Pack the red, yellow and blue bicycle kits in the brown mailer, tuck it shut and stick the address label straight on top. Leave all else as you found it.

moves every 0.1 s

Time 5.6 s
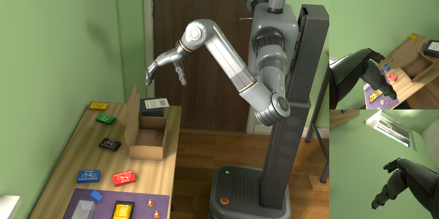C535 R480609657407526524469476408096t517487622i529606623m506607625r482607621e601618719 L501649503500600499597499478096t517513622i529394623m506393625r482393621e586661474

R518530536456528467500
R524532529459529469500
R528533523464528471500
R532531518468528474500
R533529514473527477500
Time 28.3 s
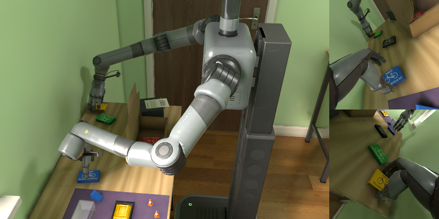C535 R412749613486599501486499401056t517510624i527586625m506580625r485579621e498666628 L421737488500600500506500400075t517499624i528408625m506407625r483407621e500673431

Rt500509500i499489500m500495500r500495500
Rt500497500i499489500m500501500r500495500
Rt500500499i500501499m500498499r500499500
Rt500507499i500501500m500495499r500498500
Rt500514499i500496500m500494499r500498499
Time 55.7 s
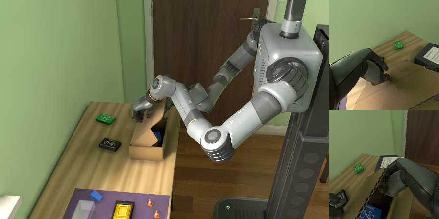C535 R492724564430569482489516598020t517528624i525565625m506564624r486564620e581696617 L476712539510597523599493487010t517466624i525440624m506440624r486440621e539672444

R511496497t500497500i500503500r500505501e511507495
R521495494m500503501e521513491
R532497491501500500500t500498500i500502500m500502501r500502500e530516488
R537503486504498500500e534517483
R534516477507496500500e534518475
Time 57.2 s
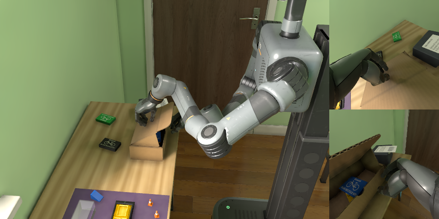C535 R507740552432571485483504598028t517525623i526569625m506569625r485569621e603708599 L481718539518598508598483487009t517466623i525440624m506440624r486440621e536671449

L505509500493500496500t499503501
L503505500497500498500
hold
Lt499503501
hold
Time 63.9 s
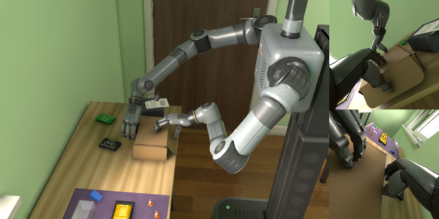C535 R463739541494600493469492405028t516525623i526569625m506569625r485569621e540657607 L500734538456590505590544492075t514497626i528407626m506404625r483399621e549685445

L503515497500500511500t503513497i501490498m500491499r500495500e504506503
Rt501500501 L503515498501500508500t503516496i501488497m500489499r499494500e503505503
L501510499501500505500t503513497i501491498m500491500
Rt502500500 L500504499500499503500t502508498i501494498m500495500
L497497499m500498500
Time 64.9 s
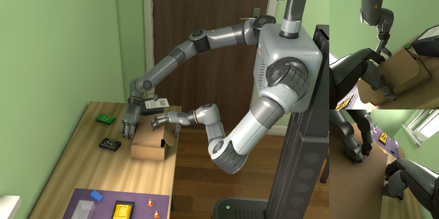C535 R462740541494600493470492405028t515524623i526569625m506569625r485569621e540657607 L497729538448585505585553492096t516515621i528400625m506397625r483399621e548685445

L487477501t501488504i500505501m500501500r500502500
Rt503500500 L486479501t501480505i499509502m500503501
Rt503500500 L484487501t501487504i500505501m500502501
Rt503500500 L482496502t501489503i500504500m500503500r500504500
L481504502500500500500t501493502i500503500m500502500
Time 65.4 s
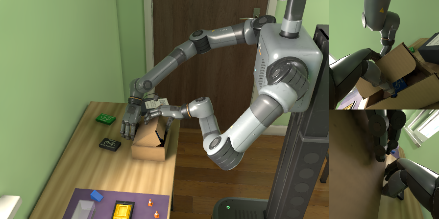C535 R462740541494600493469492405028t517524623i526569625m506569625r485569621e540657607 L490722538448585505585553492083t516502625i528407627m506399625r483402621e545681445

R501500500500500500500 L481508502500500499500t501492502i500503500m500502500
L483509501t501492501i500503500m500502500r500501500e494497505
L486508501t500492501i500503500m500502500
R501500499 L492504500t500495501i500501500
L499499500501500503500t500495501i500501500m500501500
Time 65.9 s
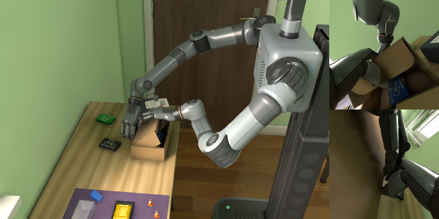C535 R462740541494600493470492405028t517524623i526569625m506569625r485569621e540657607 L482726539448585505585552492072t517495626i527412627m506402625r483405621e543680447

L509491499501500507500t500498500i500500499m500502499r500502500
L520485498501500509500t501493500i500503499m500503499r500503500
L526481498501500509500t501496500i500501500m500502500r500501500
Rt500501501 L527482498500500507500t500505499i501494500m500498500r500497500e504502495
L528482498t500515498i501487499m500495500r499493500e503500496
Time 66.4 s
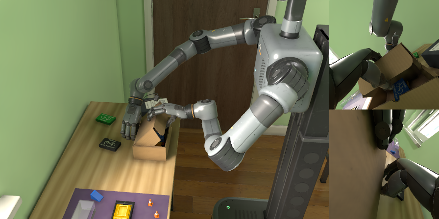C535 R463740541494600493470492405028t518524624i526569625m506569625r485569621e540657608 L493717538437577506577563493073t517495626i528409626m506403625r483405621e545682445

L529481498t500514498m500500499r500496500e504501495
Rt499500500 L527478498500500497500t500504499i500499499m500502500r500504500e504500495
Rt499500499 L524474498500500494500t500490501i499508500m500505500r501507500e502499496
L514469499499499491500t500485502i499510501m500505501e496495499
L500468500498499487500t500501499i500501500m500505500
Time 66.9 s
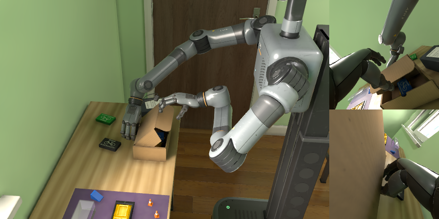C535 R463740541494600493469492405028t517525624i526569625m506569625r485569621e540657608 L504704537445583505583555493069t517494626i527410626m506407625r483408621e546681442

L487474502498500486500t500501498i500503499m500509500r500504500
L478484502499500489500t500499498i499506499m500505500r500504500
L480491502500500493500t500494499i500503500m500505500r500504500
Lt500497500i500504500m500504500r500504500
L499499500t500496500m500503500r500504500
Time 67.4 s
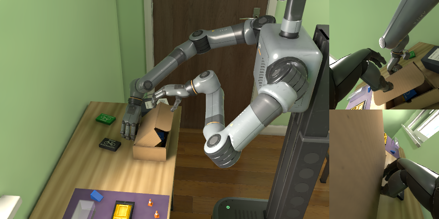C535 R462740541494600493469492405028t517525623i526569625m506569625r485569621e540657608 L497698538458591504591542492061t517492624i527415625m506416625r484414621e542677444

Lt500496500i500503500m500501500
Lt500501500i500501500r500500499
R501500501500501500500 L499507500500501500500t500499500i500501500m500501500r500501500
R503500502500503500500 L497517499500502500500i500499500e503500495
R503499502500503500500 L497523499500502500500t500499500i500499500e504500494
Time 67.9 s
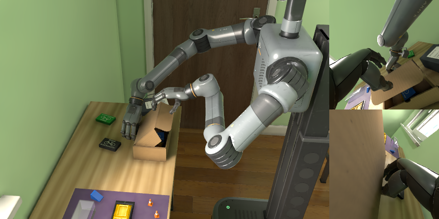C535 R463740541494600493467492406028t517525623i526569625m506569625r485569621e540657609 L496702537458591505590542490057t517490624i527417625m506417625r484416621e543677443

L498524499500502499500e505502496
R501499500 L498523500e505504498
L499522500500501498500e504505499
L497520500500500498500e502504501
R500500500t500499500 L495519500500500498500
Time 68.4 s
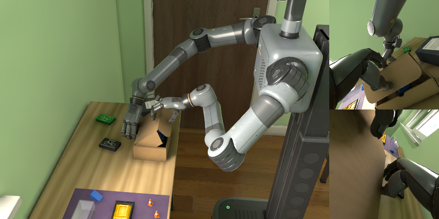C535 R464739541494600493466492406028t517525623i526569625m506569625r485569621e541656610 L495713537461592505591540489057t517490624i527416625m506417625r484416621e545679442

L491516501500500498500m500499500
L486513502500500498500
L484512502500500498500
L486514501499500497500t500498499
L491515501499500496500
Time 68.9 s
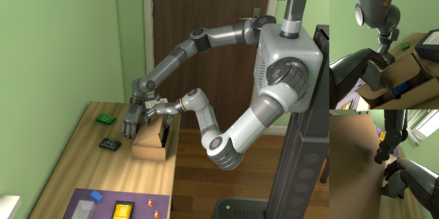C535 R463739541494600493467492406028t516524623i526569625m506569625r485569621e541656610 L489722538466594504593534488060t517493623i527416625m506416625r484416621e545680444

L496515500500500495500
L503513499500500495500t500496500e500500501
Rt502500501 L509509499500500497500r500499500
L512507499499500494500t500499501i500498500m500498500r500497500
L511506499498500488500t501498501i500499500m500501500r500499500
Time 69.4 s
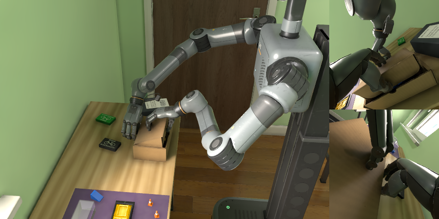C535 R464739541494600493467492406029t517524624i526569625m506569625r485569621e541656610 L492727538475597503596525488065t516493623i527413625m506411625r484414621e545681444

Rt501501500 L509506499498500484500t501501501i500498500m500499500r500497500
Rt500501500 L507508499498500482500i500499500r500497500
L505509499498500483500t501500500i500498500r500497500
L503509500499500487500i500499500m500505500
L502507500499500492500t500495500i500504500m500503500e496497503
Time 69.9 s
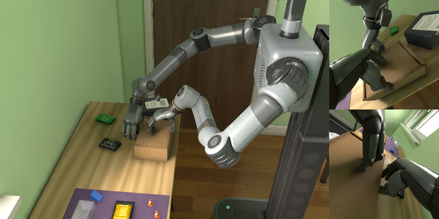C535 R464739541494600493466492406028t518525624i526569625m506569625r485569621e541656610 L495730537501600500599499488069t518494624i527411625m506408624r484411621e543680446

L501504500t500487499i499508500m500504500
Lt499502500i500499500
L502505500500500498500m500505501
Lm500506501
Li500495500
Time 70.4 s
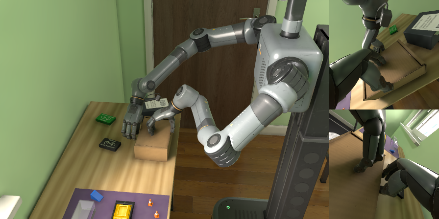C535 R464739541494600493466492406028t518525624i526569625m506569625r485569621e541656610 L495730538502600500599498488069t517495624i527411625m506408624r484411621e542679446

R498492500e499492502 Lm500507501
R496478501e497484505 Li500499500m500507501
R499464503501504500500e500472516 Li500501500m500507501
R508458507502509499500i500499500m500499500r500499500e502459524 Lt500501500i500501500m500505501
R517463510502514498500e504449524 L502500499t500499500i500501500m500502501
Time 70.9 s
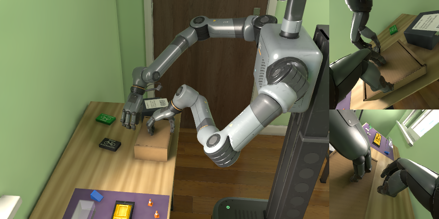C535 R465724543494600496458493409027t517525624i525569625m506568625r485569621e540644616 L495730538502600500599498488069t516495624i527410625m506409624r484411621e542679446

R524476512503517497500e507448519 L502492498500501498500t501492500i500504500m500503500e501500499
R528486513503518496500t499500499e511463519 L500484498t501484500i499508501m500505500e497493496
R530490514501519497500e519486528 L497481495501504500500t501486499i499508500m500505499r500505500
R532491517499520499500e529512540 L493485490501509502500t501483497i499511499m500508499r501507500
R532492521498520501500e535525541 L491488487501512502500t499505500i500501499m500504500r500503500
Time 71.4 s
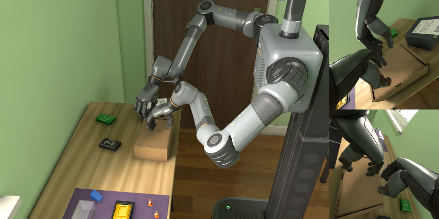C535 R481716551497600499430497429027t517525623i525568625m506568625r486568621e549631631 L493723534502600500598498478040t518476622i526422624m506418624r484417621e542675442

R531494528497519505500 L489490483501515502500t499504501i500504500m500507501r501506500
R531498536494519511500 L486492477501518503500t499501501i500504500m500510501r501510500
R530502541492518515500 L484493474502520503500t500492500i499509500m500512500r501512500
R526505541492515516500 L486494477502519503500t500489500i499511500m500512500r501512500
R521507539492511516500 L487495481502517503500t500499500i500503500m500501500r501507500
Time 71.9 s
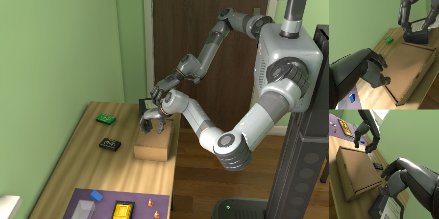C535 R496716570473596491415472454027t517525623i525568625m506568625r486568621e579646651 L486719523497600503585504447025t517474624i525432625m506432625r485431621e546664428

R519509538492510516500e558520514 L487496483502516503500t500495499i500503500m500502500r501507500
R518510537493510515500e552513509 L488497487502516503500t500498500i500503500m500504500r500503500
R518510536493510515500e550514504 L490499491502515502500t500493500i500504500r501506500
R518510537493510515500e548515500 L490499494503516502500t500497500i500505500m500506500r500505500
R519511539492510516500e547515497 L489500499504519502500t500496500i500505500m500506500
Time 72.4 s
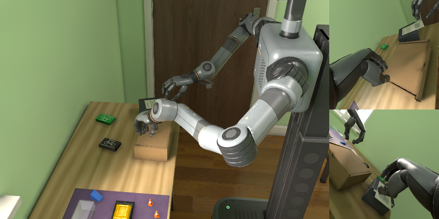C535 R506719588446583487421444474027t517525623i525568625m506568625r486568621e607654655 L480718518495600508564510424015t517469623i525436625m506438625r486439621e547655422

R519511540492510517500e537507497 L487500503504522503500t500497500i500505500m500504500
R515510533494509513500 L485501505505523503500t500496499i500502499m500501499
R509506522496506509500 L485501505505523503500t500499500i500501500m500501500
R504503512 L486501505504522503500t500497499i500502499m500502499
L489501505504520502500t501491498i500506499m500504499
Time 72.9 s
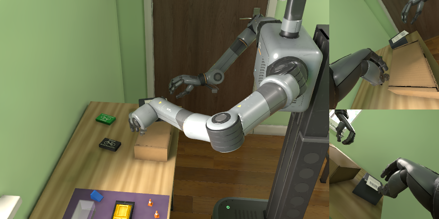C535 R512722600431571487430430487027t517525623i525568625m506568625r486568621e618655654 L472718521495598519527519406007t517465623i525441624m506442624r486440621e539647428

L493501504503516502500t500500501i500500501m500499500
L496500503502511501500t500498500i500499500m500500501
R500500501 L498500501501506501500t499505501i500498501m500498501
hold
L500500500500500500500
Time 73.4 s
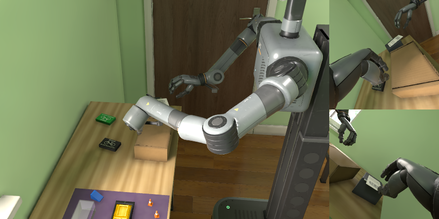C535 R511722600431571487430430487027t517525623i525568625m506568625r486568621e618655654 L471718522497597522513523404008t517466623i525441625m506441625r486440621e537652432

hold
R499501500
R496510500
R493521499t500501500i500499500
R489524499t500503500i500498500m500499500
R486522498t500501500m500498500r500499500
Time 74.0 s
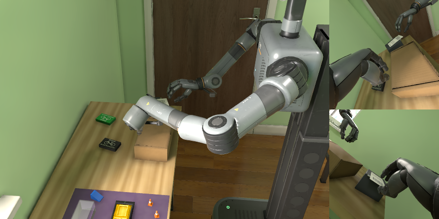C535 R509728600431571487430430487026t517525623i525568625m506568625r486568621e616662652 L471718522497597522513523404009t516466623i525441625m506441625r486440621e537652432

R485513497t500501500r500498500
R485505497t501506499i500497499m500497499r500497500
R485501497t500499500i500499500m500499500
R486500497t500503500i500498500m500498500
R491500498t500499500i500500501m500500501
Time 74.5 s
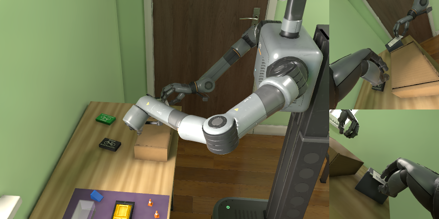C535 R501733599431571487430430487020t517528623i525565624m506565625r486565621e611669649 L471718522497597522513523404009t516466623i525441625m506441625r486440621e537652432

Rt500502500i500499500m500499500
Rt500499501i500501500m500501500
Rt500500501i500497500m500497500r500498500
Rt500504500i500495500m500494500r500496500
Rt500506500r500496500
Ri499494500m500494500r500496500
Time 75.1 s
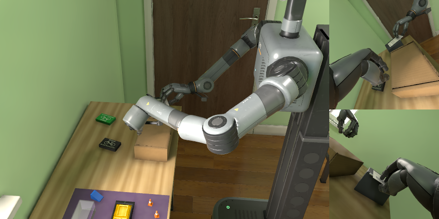C535 R499733598431571487430430487011t517532624i525560625m506560625r486562621e611670649 L471718522497597522513523404009t516466623i525441625m506441625r486440621e537652432

Rt500505500i500495500m500499500r500496500
Rt500500499i499494500m500499499r500496500
Rt500502499i500498499m500497498r501493500
Rt501507498i500495498m500495499r501493500
Rt501509498m500496499
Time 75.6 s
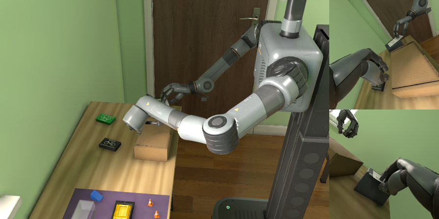C535 R499733598431571487430429487007t517534623i524557625m506558625r487554621e611669649 L471718522497597522513523404009t516466623i525441625m506441625r486440621e537652432

Rr500498499
Rr500497499
Ri500495498m500496498
Rt501506498r500497499
R500501500t501508498i500494498m500495498r500496498
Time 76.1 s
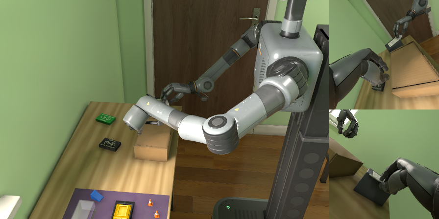C535 R499732598430571487431429487003t517537623i524556625m506557625r487554621e611669649 L471718522497597522513523404009t516466623i525441625m506441625r486440621e537652432

R499497500
R498491500t501508497i499493497
R496485500t501508497i499493497
R495481499m500497499
R493479499r500501500
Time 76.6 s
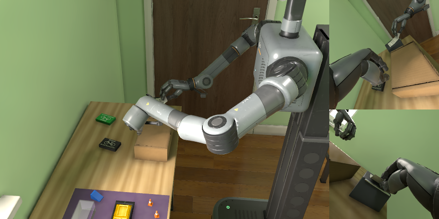C535 R498727598431571487430430487000t517541622i524553624m506554624r487550620e611667650 L471718522497597522513523404009t516466623i525441625m506441625r486440621e537652432

R490477498r500501501
R489477498t501506498
R489476498
R491473498r500499500
R493470497500501501500
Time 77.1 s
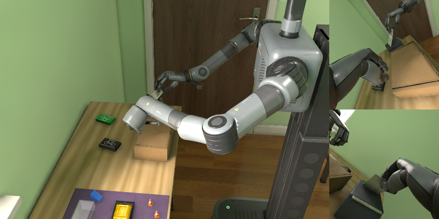C535 R493715597431571487430430487000t517541622i524553623m506554624r487551621e610664652 L471718522497597522513523404009t516466623i525441625m506441625r486440621e537652432

R495472486500503501500e495499501
R496478472500505501500e489509497
R497488459500507500500e481524489
R498497450500509500500e476537480
R498501446500509500500e473545471
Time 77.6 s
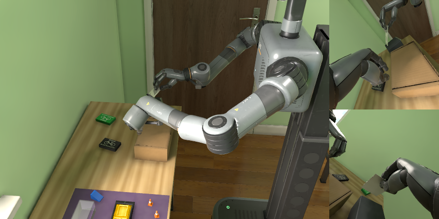C535 R490704584430571492430429493000t517541622i524553623m506554624r487550621e603672647 L471718522497597522513523403009t516466623i525441625m506441625r486440621e537653432

R498501446501509500500e471545464
R498502447501509500500e471543458
R498501446500509500500e472539452
R498501447500509500500e473534448
R498500449500508500500e475527447
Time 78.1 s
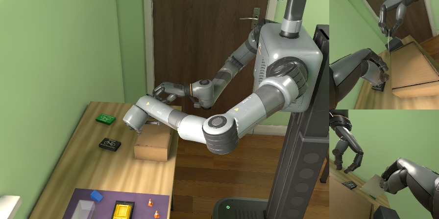C535 R489705555430571505429429505000t517541622i524553623m506554624r487550621e588694624 L471718522497597522513522403009t516466623i525441625m506441625r486440621e537652432

R499500458500506500500e481519455
R499500469500505500500e487511466
R500500484
hold
Rt500505498m500496498r500499500
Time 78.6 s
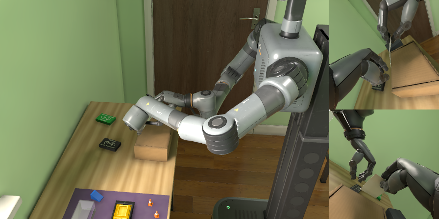C535 R488706539430571512430429511000t517541622i524553623m506554624r487550621e581700609 L471718522497597522513523404009t516466623i525441625m506441625r486440621e537653432

hold
hold
hold
R498508500500502500500
R497515500500503500500
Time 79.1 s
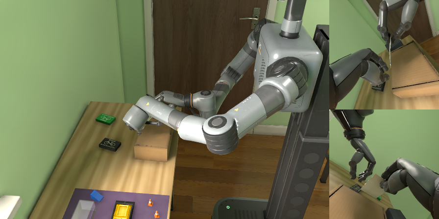C535 R488707539431571512430430512000t517540622i524553623m506553624r487550621e581700608 L471718522497597522513523404009t516466623i525441625m506441625r486440621e537653432

R498517500500503500500
R500515500
R505515499
R511515499 L501501501
R514516499i500495499r500499500 L503504509
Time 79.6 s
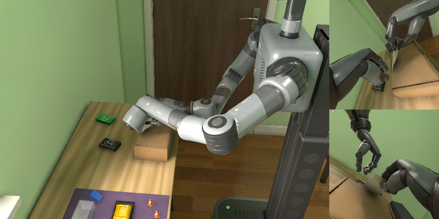C535 R489716539431571514430430514000t517540622i524553623m506553624r487550621e584702607 L471719522497597522513523404009t516466623i525441625m506441625r486440621e537653432

R514516498e506502501 L505507518500501500500
R512517498e505502501 L506509524500502500500
R510517499m500498499e505502500 L505510525500502500500
R509517499e505502499 L506510526500502500500
R508515499 L506510525
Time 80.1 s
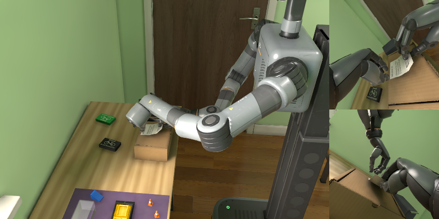C535 R495725538431571514430429514000t517540622i524552624m506553623r487549621e587703607 L474723534498597522511522403009t516466623i525441625m506441625r486440621e533656439

R505509499 L506512521500501500500
Ri500496498 L504512516e495505512
Rt501507499 L502513509e497504509
L500511503
L501507500
